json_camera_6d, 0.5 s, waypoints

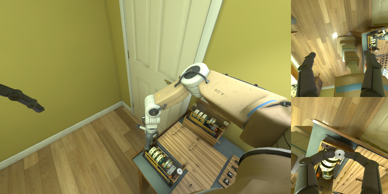R 30 272 696, 0 76 65, 44 -58 69, 20, tips 0 -18 129, 0 18 129. L -331 50 263, 0 76 64, 87 -32 38, 126, tips 0 75 146, 0 -74 147. Base. Head -30 40. Camera 739, 0 -76 -65
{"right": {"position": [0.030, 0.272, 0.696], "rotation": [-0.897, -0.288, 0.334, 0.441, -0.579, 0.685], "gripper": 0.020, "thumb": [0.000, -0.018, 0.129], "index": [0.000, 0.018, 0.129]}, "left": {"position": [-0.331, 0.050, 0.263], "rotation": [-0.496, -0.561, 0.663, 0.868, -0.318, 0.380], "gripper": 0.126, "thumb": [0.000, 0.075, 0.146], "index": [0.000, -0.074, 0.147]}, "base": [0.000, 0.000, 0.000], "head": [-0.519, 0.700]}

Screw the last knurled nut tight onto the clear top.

{"right": {"position": [0.030, 0.275, 0.697], "rotation": [-0.011, -0.648, 0.762, 1.000, -0.004, 0.011], "gripper": 0.005, "thumb": [0.000, -0.001, 0.119], "index": [0.000, -0.009, 0.112]}, "left": {"position": [-0.331, 0.050, 0.263], "rotation": [-0.496, -0.561, 0.663, 0.868, -0.318, 0.381], "gripper": 0.126, "thumb": [0.000, 0.075, 0.146], "index": [0.000, -0.074, 0.147]}, "base": [0.000, 0.000, 0.000], "head": [-0.518, 0.700]}
